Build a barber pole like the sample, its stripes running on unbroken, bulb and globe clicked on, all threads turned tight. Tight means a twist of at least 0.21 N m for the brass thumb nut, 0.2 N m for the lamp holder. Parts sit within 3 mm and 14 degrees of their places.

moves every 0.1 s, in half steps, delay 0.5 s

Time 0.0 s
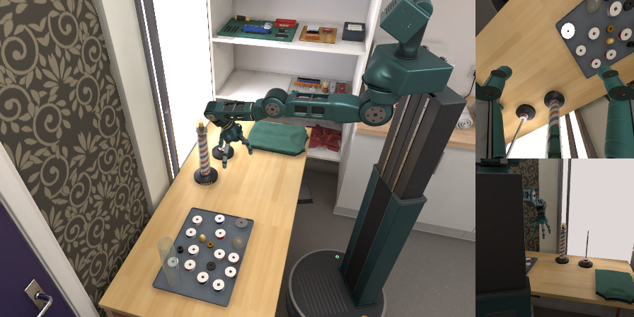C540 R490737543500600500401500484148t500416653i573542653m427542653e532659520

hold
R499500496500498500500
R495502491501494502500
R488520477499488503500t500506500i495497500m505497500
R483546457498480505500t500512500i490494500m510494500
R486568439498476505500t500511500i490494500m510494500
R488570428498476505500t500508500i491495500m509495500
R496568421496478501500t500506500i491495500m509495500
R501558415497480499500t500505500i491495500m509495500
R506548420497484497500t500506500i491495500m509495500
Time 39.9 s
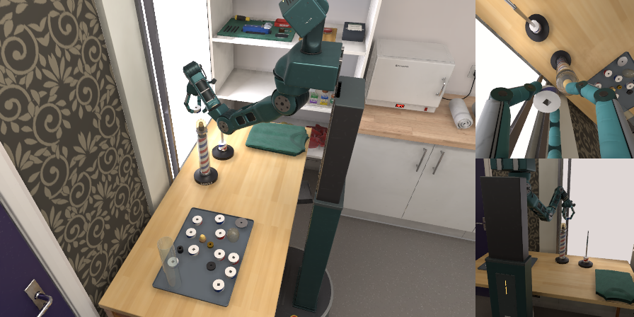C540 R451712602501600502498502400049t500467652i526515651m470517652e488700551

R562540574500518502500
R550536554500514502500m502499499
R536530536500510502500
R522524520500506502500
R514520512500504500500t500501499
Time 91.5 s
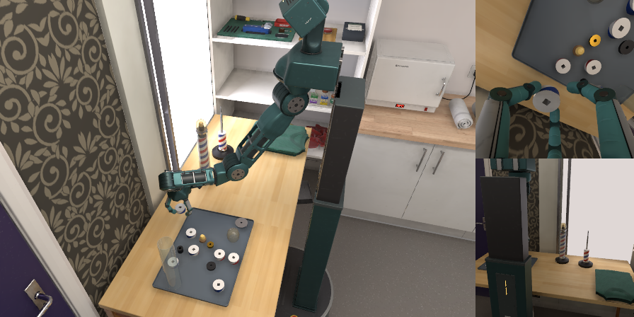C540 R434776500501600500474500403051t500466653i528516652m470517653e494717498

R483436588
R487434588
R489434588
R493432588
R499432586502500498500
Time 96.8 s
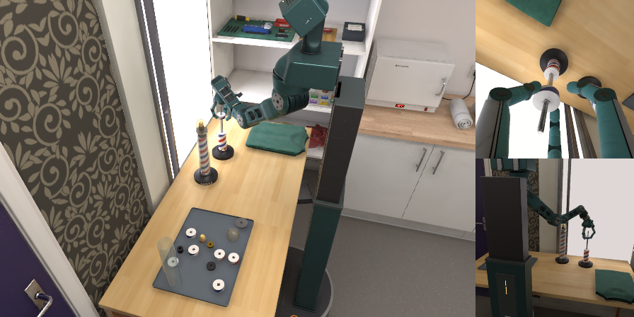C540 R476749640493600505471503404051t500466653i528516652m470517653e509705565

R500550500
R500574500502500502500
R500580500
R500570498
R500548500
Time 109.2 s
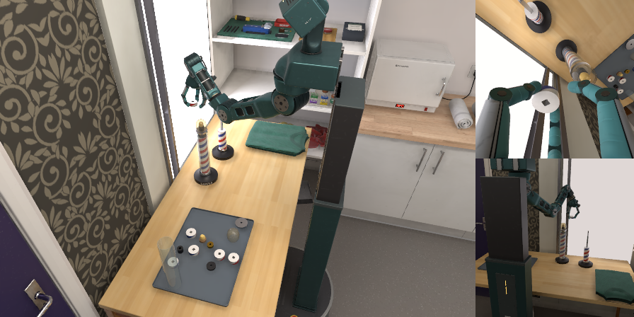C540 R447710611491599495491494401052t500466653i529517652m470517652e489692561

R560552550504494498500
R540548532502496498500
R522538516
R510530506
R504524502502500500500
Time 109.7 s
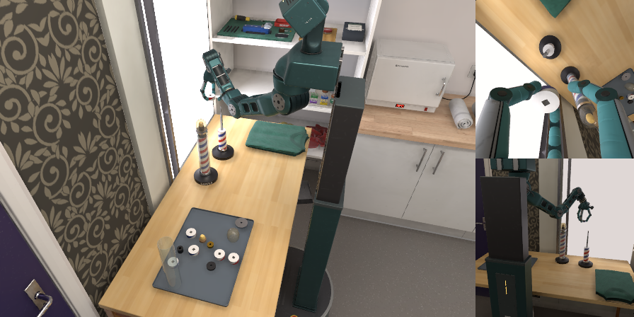C540 R467715633498600498502498400052t500466653i529517652m470517652e501693571

R502512500
hold
hold
hold
Rm503498500
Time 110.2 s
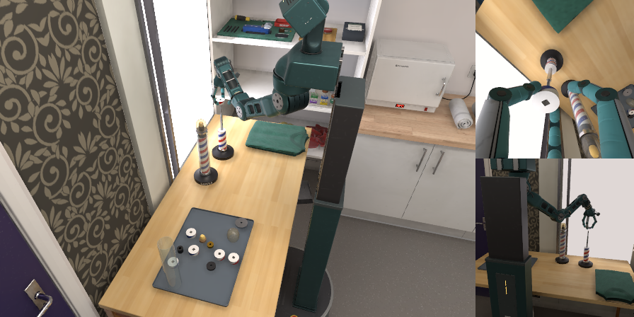C540 R477726641500600499506499400052t500466652i529517652m470517652e508697572

hold
hold
hold
R498506500
R496514498m503498499
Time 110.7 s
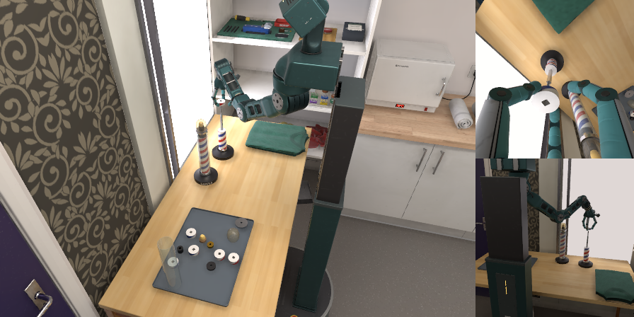C540 R478728641500600500506500400052t500466652i529517652m470517652e508698571

R496522498
R498524500
R500532500
R502542500t500503500
R502548500
R500548500m503498498
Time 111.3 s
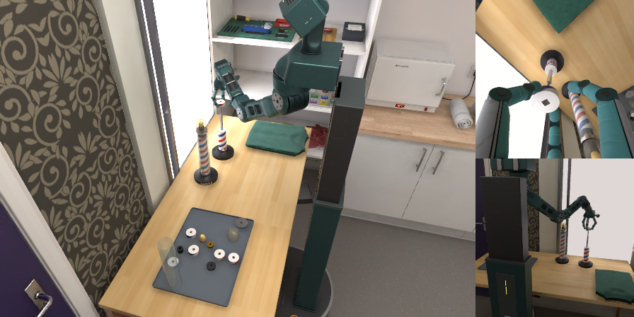C540 R477729641500600500506500400052t500466652i529517652m470517653e508699571

R500544500502502502500
R500538498
R502528498504500508500t500503499
R502522498508500516500
R504522498512500524500
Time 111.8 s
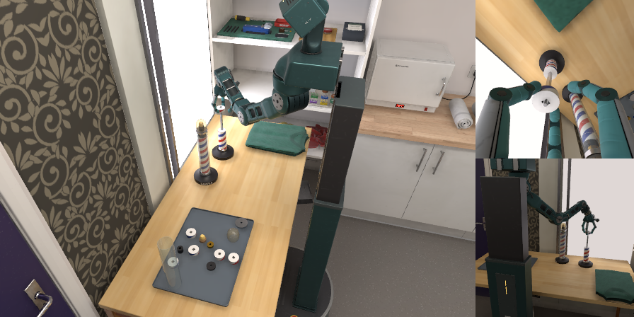C540 R477739641500600500506500400052t500466653i529517652m470517653e510702569

R504524498516500530500m503499500
R504526498518500534500
R502526498516500534500
R502524498514500530500t500502499
R502524498512498524500
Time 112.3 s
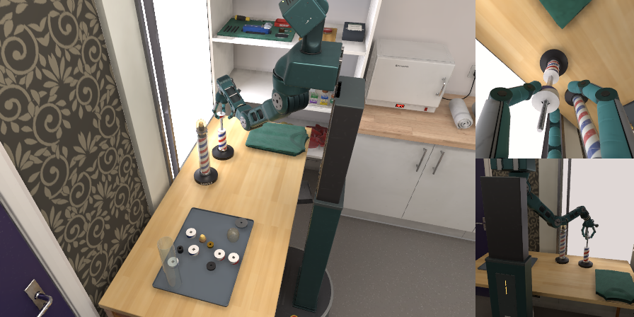C540 R477748641494600503505503400051t500466653i529517652m470517652e513707565

R500538498508498514500
R500554500504500506500
R500564500
R500562500
R500546500
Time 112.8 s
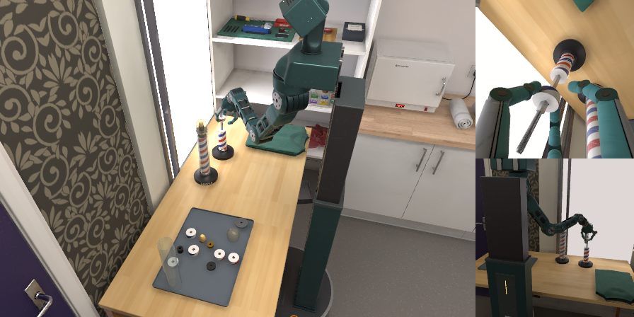C540 R477754641466593517502518402052t500466653i529517652m470517652e523719555

R500528498t500499499i503502500m500500499
R500512498t500495500i506503501m496502500
R500504500t500495500i505503500m495503500
Rt500496500
Rt500498500
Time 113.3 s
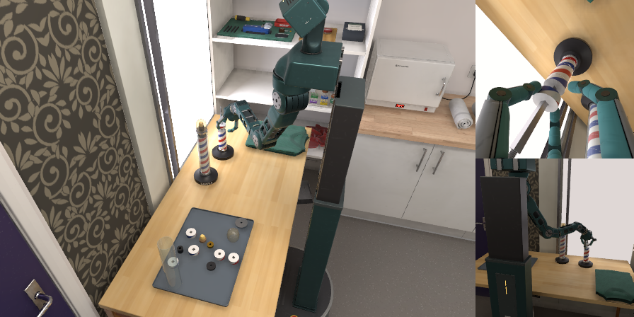C540 R477768641460589520501522402052t500466652i529517652m470517652e526722551

hold
hold
R512496494500500498500
R526496484500500496500
R542508460500502492500
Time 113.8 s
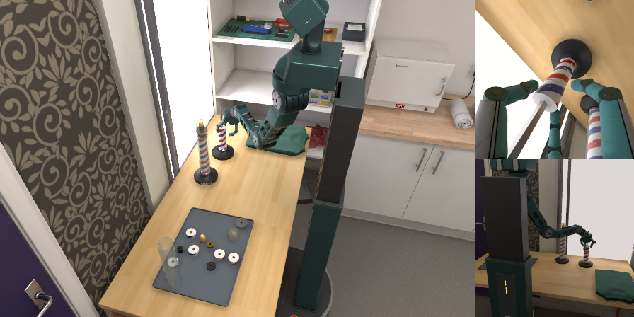C540 R477772640460589520501522403062t500460652i534520652m466519652e526722551

R548522436500502488500
R533530416498498484500
R509532402498494484500
R489532396498490486500
R477530398496486488500
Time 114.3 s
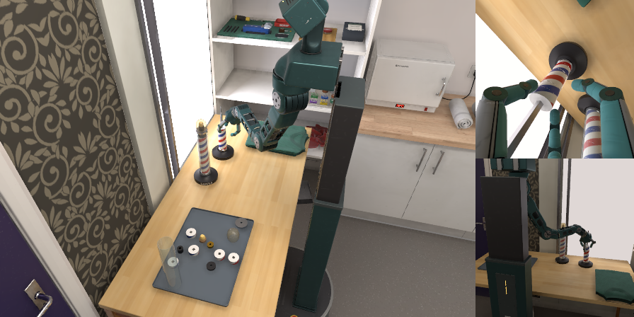C540 R481771638462590520501522403064t500460652i535520652m465520652e527723549

R471526398496484488500
R469524398496482490500
R467522398496482490500
R467520398494482490500
R467520398494480492500
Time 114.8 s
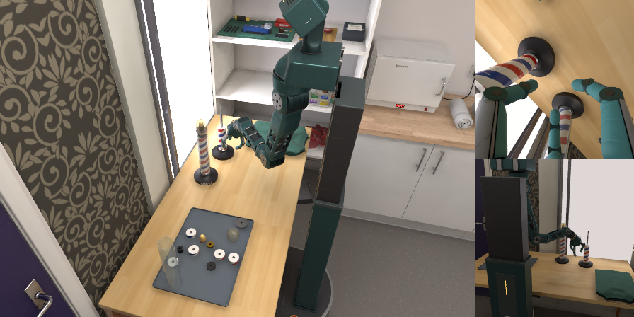C540 R485779614473595518508521403064t500460652i535520652m465520652e533731530

R467520398496478492500
R467522398496478492500
R467522398494478492500
R465524398494478492500
R463524400496476490500
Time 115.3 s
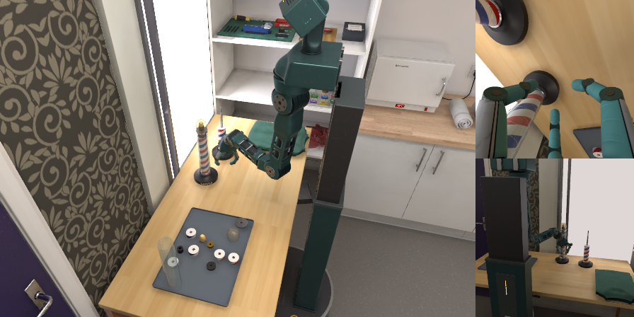C540 R477785587481597511526516405064t500460652i535520652m465520652e538733517

R463524400496476490500
R463524400496478492500
R465524400496478494500
R465524398496478494500
R465522398496478492500
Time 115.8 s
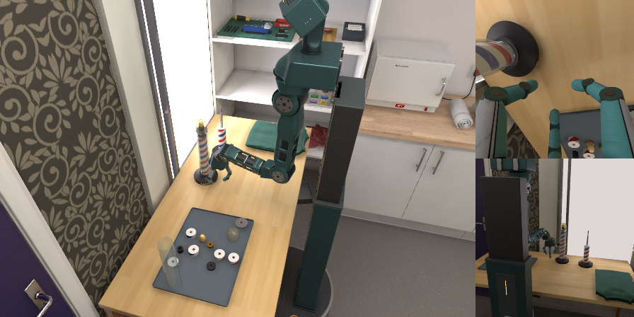C540 R468791559487599505546510412064t500460652i535520652m465520652e543734511

R465520398496478492500
R465516398498478494500
R465514398498480496500
R467512400498482496500
R471510408500484498500
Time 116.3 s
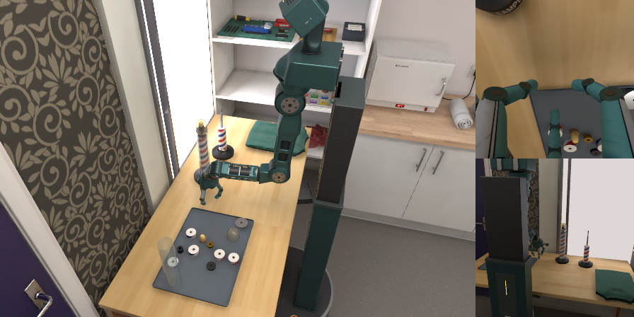C540 R459798532494600501564505423064t500460652i535520652m465520652e540734512

R478508430500488498500
R484508452498492500500
R488512470498496500500
R494512482500496500500
R498508490
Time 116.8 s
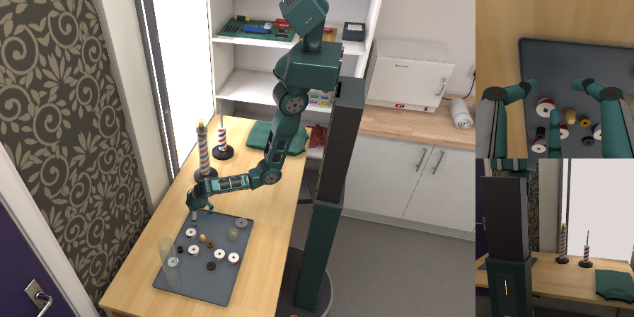C540 R450802505499600500577501436064t500460652i535520652m465520652e528732508

hold
hold
hold
R500500502
hold
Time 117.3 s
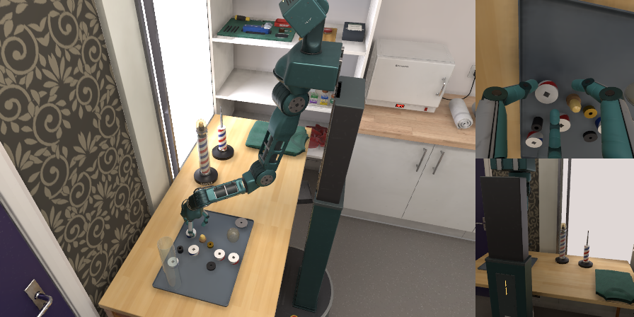C540 R447805495500600500581500441064t500460652i535520652m465520652e522731504

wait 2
R498508500
R498516500498500500500
R498522500
R498524500
R498522500
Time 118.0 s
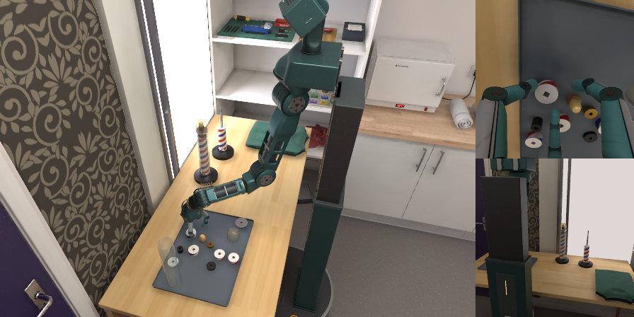C540 R447805495500600500581500441064t500460652i535520652m465520652e522731504

R500516500t500502500i498499500m502499500
Rt500504500i496498500m504498500
hold
Rt500504500i496498500m503498500
Rt500509498i488493497m512493497
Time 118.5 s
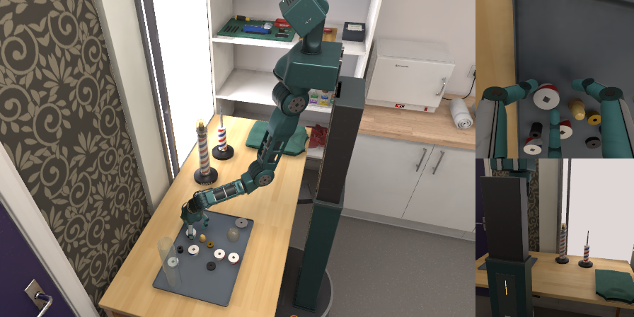C540 R446810495500600499581500441064t500460652i535520652m465520652e520730504

Rt500501500i499499500m501499500
Rt500504500i496498499m505497499
R500498500t500508498i493496498m510494497
R500486500t500507498i494496498m509495497
R502470504i497498499m507496498
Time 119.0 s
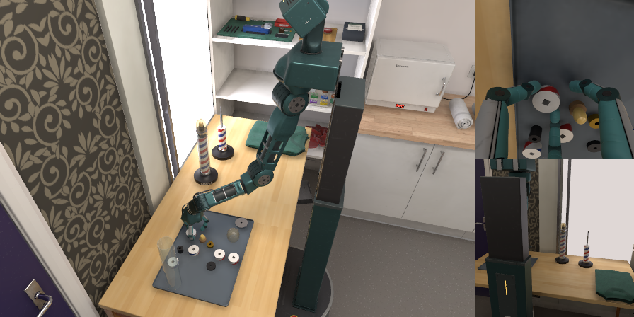C540 R446811495500600499581500441053t500465652i530517652m470518652e519730503

R504448522500506498500t500505499i502501501m505497499
R510430544500514498500t500503499i504502501m504498499
R514422562500520498500t500503500i504502502m503498500
R519426576500524496500t500502500i503502501m503498499
R521430582500526496500i503502501m502498499
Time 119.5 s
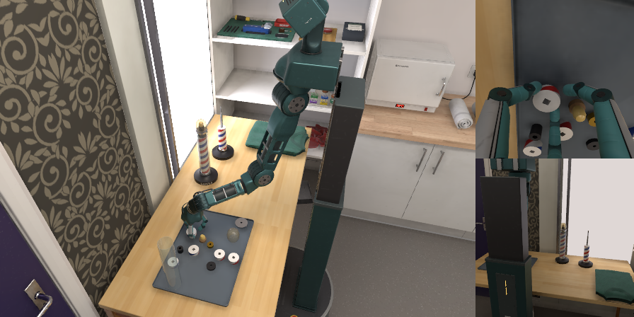C540 R446809495500600499581500441043t500467652i521512650m472516652e520730504

R521432582500528496500
R523434584500528496500t500502499m502499499
R525432584500526498500
R525432582500526498500m502499500
R525430582500526500500
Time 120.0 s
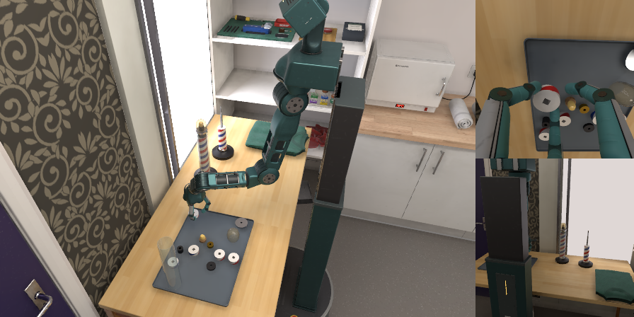C540 R450791509501600499570498429048t500466653i525514651m471517653e526732508

R525430582500526500500t500501500
R525430580502524500500i501501500
R527432580502524500500
R529432580502524500500
R533432580502524502500
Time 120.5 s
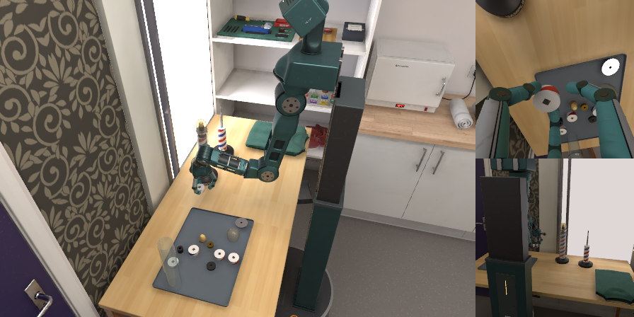C540 R456773531502600497550496414049t500466652i527515652m470517653e527732512

R533434580502524502500
R535436582502522502500
R537438584502522502500
R537440584502524500500m501499500
R535442586502524500500
